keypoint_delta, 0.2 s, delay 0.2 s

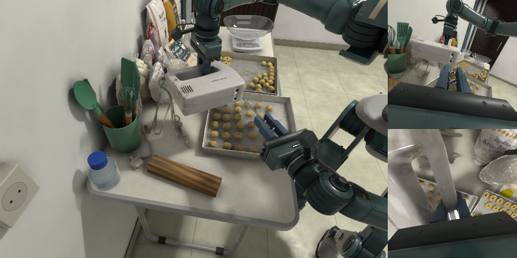R 34 407 626, -3 100 2, -39 -3 92, 23. L 174 387 395, -38 1 93, 93 -1 38, 18. Camera 1323, 1 73 69, 100 -1 0

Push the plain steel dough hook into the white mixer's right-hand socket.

R499498505498499511516502470 L499500504484499493517499507
